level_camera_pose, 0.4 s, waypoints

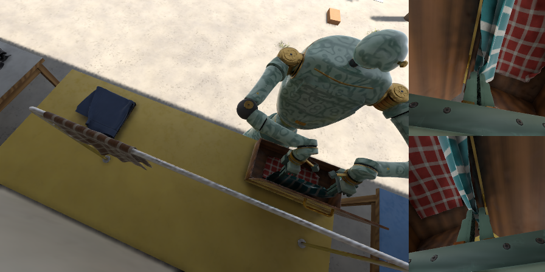R 438 879 191, -12 94 -32, -34 -34 -88, 9. L 660 880 107, -12 94 -32, 34 34 88, 3. Base. Camera 1073, 6 92 40, 100 -6 0
R610720298488594468466466412009 L665720277488594468534534588003 B500500500

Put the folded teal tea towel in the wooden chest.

R608729293487592464467462414005 L663729272487593464533538586001
